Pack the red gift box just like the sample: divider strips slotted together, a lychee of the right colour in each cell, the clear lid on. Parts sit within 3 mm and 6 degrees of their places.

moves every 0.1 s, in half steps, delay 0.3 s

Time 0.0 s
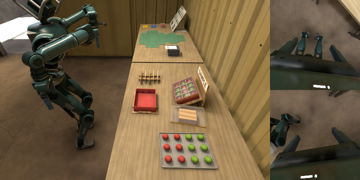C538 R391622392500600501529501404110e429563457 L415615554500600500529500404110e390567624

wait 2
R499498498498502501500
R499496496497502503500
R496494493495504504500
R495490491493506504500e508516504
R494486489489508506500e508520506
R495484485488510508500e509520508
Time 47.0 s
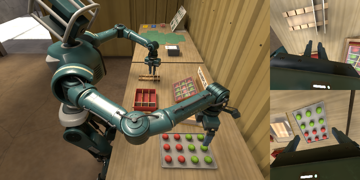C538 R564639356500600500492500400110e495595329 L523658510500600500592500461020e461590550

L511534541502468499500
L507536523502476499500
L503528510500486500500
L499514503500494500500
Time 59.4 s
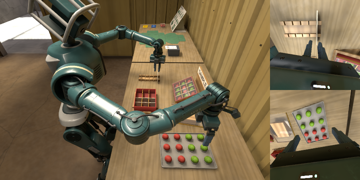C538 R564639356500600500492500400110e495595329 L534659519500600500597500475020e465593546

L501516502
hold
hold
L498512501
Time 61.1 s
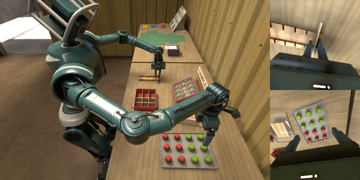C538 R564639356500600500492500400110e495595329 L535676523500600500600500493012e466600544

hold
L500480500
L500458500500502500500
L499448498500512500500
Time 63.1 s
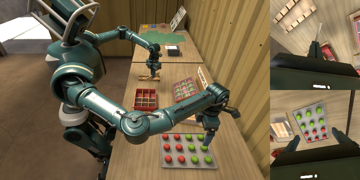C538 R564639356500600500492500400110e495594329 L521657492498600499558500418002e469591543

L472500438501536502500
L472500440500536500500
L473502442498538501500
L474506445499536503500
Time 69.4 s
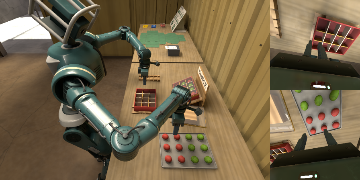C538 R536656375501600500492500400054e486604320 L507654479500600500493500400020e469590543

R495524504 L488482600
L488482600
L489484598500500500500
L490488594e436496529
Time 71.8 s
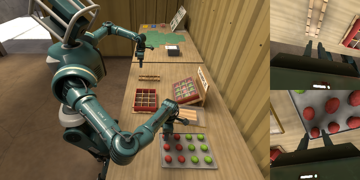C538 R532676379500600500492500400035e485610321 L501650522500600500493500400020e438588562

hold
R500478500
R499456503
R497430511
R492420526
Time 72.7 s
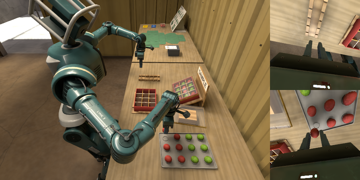C538 R530661382500600500492500400032e487606322 L501650522500600500493500400020e438588562

R462500598500500500500
R462500598
R463500600
R463502600e536506581
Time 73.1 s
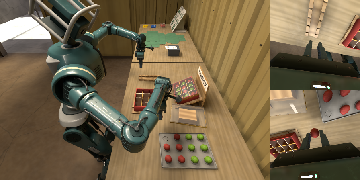C538 R522657403500600500492500400032e497608335 L501650522500600500493500400020e438588562

R463502600e533506588
R464498598
R462498598
R463500600
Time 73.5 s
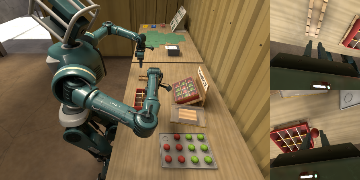C538 R514658424500600500492500400032e505610353 L501650522500600500493500400020e438588562

R463500600501500497500
R462500598
R464502596
R466506591e489496590
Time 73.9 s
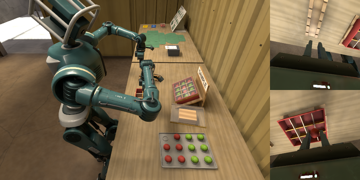C538 R506658446499600500492500400032e508612374 L501650522500600500493500400020e438588562

R474516569
R484522543
R493518519
hold
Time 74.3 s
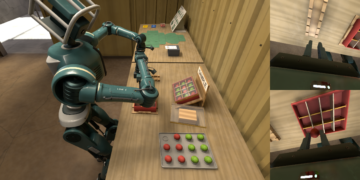C538 R499658466500600500492500400032e506612393 L501650522500600500493500400020e438588562

hold
hold
R499514498500498500500
R499528498
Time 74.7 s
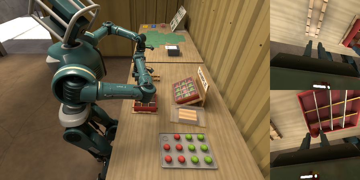C538 R497661469500600500492500400032e505613395 L501650522500600500493500400020e438588562

R500536500
R500532500
R500520500
hold
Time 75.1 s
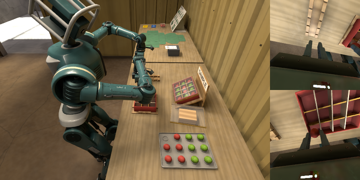C538 R497666469500600500493500400032e504616395 L501650522500600500493500400020e438588562

hold
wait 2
R501500497500500500509
hold
hold
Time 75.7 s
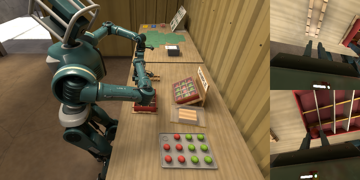C538 R497669469500600500493500400032e504617395 L501650522500600500493500400020e438588562

hold
R500496500
R499478498
R502460493
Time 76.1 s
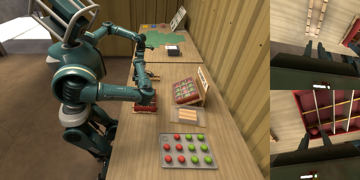C538 R497669469500600500493500400041e504617394 L501650522500600500493500400020e438588562

R512452465
R521454434500500500503
R528470411e517482417
R531488402
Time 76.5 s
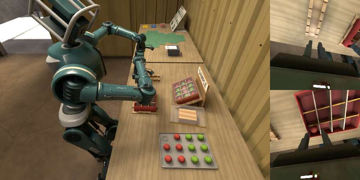C538 R498662466500600500493500400041e505614392 L501650522500600499493499400020e438588562

R533498399
R533502399
R532502397
R532500397499500503500
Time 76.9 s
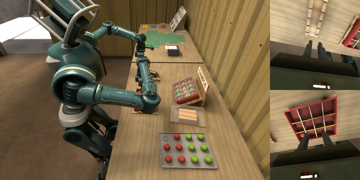C538 R505658446501600501493501400044e508612371 L501650522500600499493499400020e438588562

R532500397
R533502399
R531500400e463482411
R532500397500502500503e458478415
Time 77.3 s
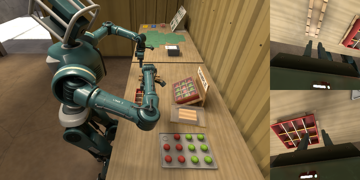C538 R512658424500600500493500400044e503611349 L501650522500600499493499400020e438588562

R533500399e453482420
R533500399e452482429
R533500399
R532500397
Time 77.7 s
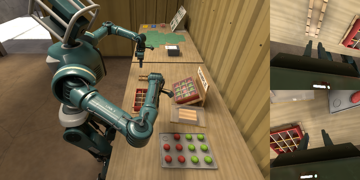C538 R519658402500600501492501400047e494608331 L501650522500600499493499400020e438588562

R532500397
R531504402
R529522409
R525540422
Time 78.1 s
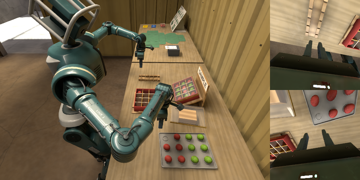C538 R526658380500600501492501400047e483604318 L501650522500600500493499400020e438588562

R515550449
R506548479
R501528496
hold
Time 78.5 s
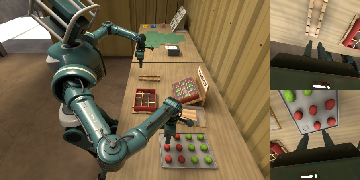C538 R531665364500600500492500400047e476604313 L501650522500600500493500400020e438588562

hold
R500516500
R500530500
R498536501
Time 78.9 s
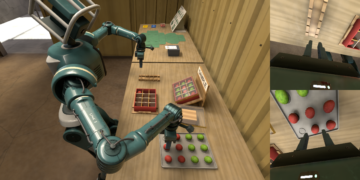C538 R531669363500600500492500400047e476605313 L501650522500600500493500400020e438588562

R498532501
R500520500
hold
R500500500
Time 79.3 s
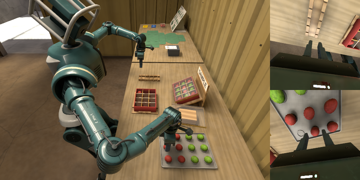C538 R531675363500600500492500400047e476607313 L501650522500600500493500400020e438588562

R500500500500500500483
R500500500
hold
hold
hold
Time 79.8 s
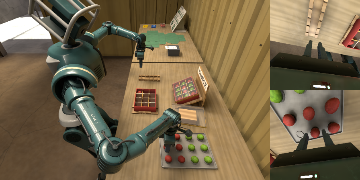C538 R531676363500600500492500400041e476607314 L501650522500600500493500400020e438588562

hold
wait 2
R500478500
R499452503e501478496
R494426514
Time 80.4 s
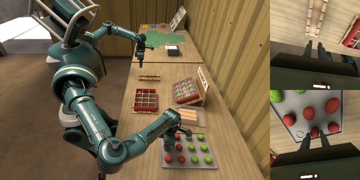C538 R531676363500600500492500400032e476607314 L501650522500600500493500400020e438588562

R483416533
R469436560
R458466585
R452488599
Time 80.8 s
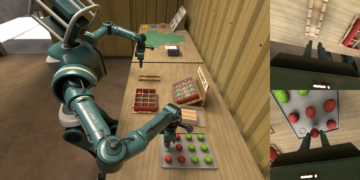C538 R530665365501600500492500400032e477603313 L501650522500600500493500400020e438588562

R451496602
R450500600e550516551
R448502601e553514561
R450500600
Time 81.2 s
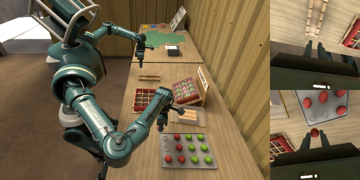C538 R521658383501600500492500400032e485605320 L501650522500600500493500400020e438588562

R450500600
R451500602500498500500
R451500602
R450502600
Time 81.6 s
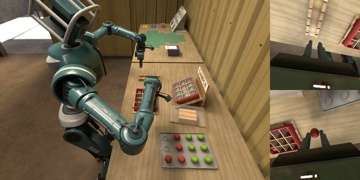C538 R510658405500600500492500400032e496609334 L501650522500600500493500400020e438588562

R451510596
R463530573500500500500
R477548545e504522545
R490550520
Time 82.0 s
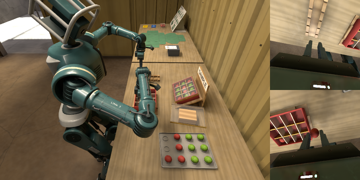C538 R499658427500600500493500400032e504614355 L501650522500600500493500400020e438588562

R497542505
R500524500
R500508500
hold
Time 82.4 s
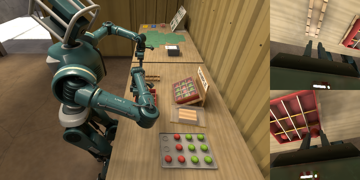C538 R495667436500600500493500400032e504618362 L501650522500600500493500400020e438588562

hold
R500500500500500500509
hold
hold
hold
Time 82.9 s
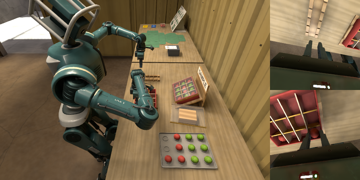C538 R495669436500600500493500400032e504619361 L501650522500600500493500400020e438588562

R499488498
R501470497
R508454485
R518444458
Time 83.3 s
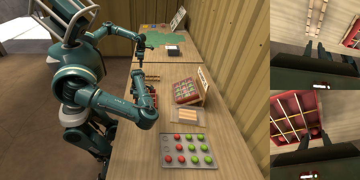C538 R495669436500600500493500400041e504619361 L501650522500600500493500400020e438588562

R529452432500500500503
R534476416
R537494406
R540500403
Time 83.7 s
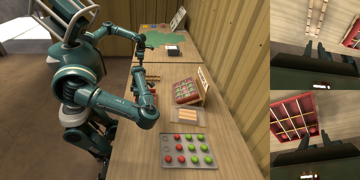C538 R497659430500600500493500400041e504613353 L501650522500600499493499400020e438588562

R538500404
R538500404
R540500401e446472423
R540500403501502502500
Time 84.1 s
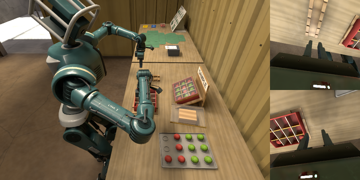C538 R506657410500600500493500400044e495610333 L501650522500600499493499400020e438588562

R538500404501502502503
R539502406
R538502404
R538500404
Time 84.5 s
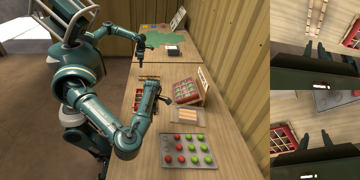C538 R514657389500600500492500400044e483604318 L501650522500600499493499400020e438588562

R540498403
R541500405
R536514411
R530536423
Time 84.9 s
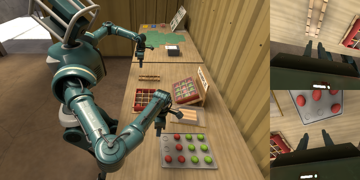C538 R522657368500600500492500400047e473601310 L501650522500600500493499400020e438588562

R522550445
R512552471
R503538491
R499518498
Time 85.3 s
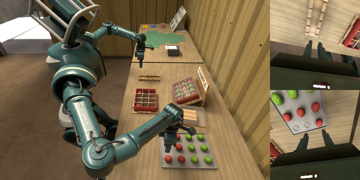C538 R530662350500600500492500400047e468601307 L501650522500600500493500400020e438588562

hold
hold
hold
R500514500
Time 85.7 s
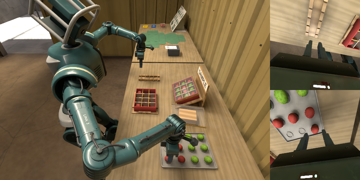C538 R531669347500600500492500400047e468602308 L501650522500600500493500400020e438588562

R500530500
R500536500e505500503
R500530500e505500503
R500518500
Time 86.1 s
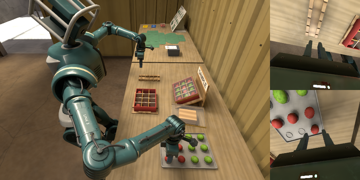C538 R531672347500600500492500400047e469603308 L501650522500600500493500400020e438588562

hold
R500500500
R500500500500500500483
hold
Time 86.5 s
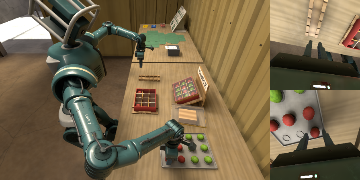C538 R531676347500600500492500400047e470603308 L501650522500600500493500400020e438588562

R500500500
hold
hold
hold
hold
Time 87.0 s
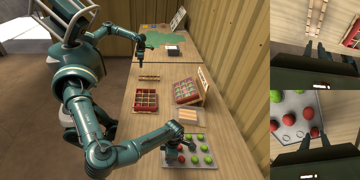C538 R531676347500600500492500400032e470603308 L501650522500600500493500400020e438588562

hold
R500478500
R501454502
R498428513
R495416531
R488434561
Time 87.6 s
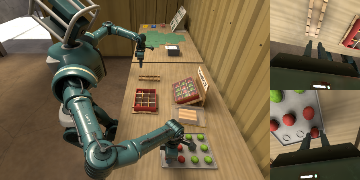C538 R531673347500600500492500400032e469602308 L501650522500600500493500400020e438588562

R482462588
R479484604 L500500500
R478494608
R478500608e556512543
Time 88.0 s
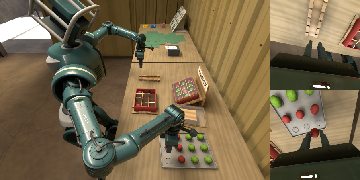C538 R529659357500600500492500400032e472600309 L501650522500600500493500400020e438588562

R478502608500498500500e558514551
R478500608
R476500609
R478500608
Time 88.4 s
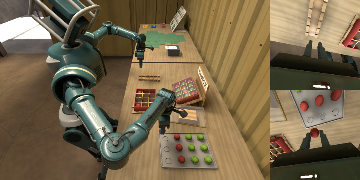C538 R524657380500600500492500400032e484604319 L501650522500600500493500400020e438588562

R478500608
R478500608
R478500608e546510590
R478500608499500498500e541504596
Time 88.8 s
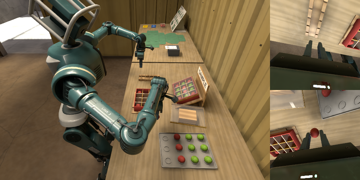C538 R519657403500600500493500400032e496609335 L501650522500600500493500400020e438588562

R477500606
R477500606
R477500606
R477506606
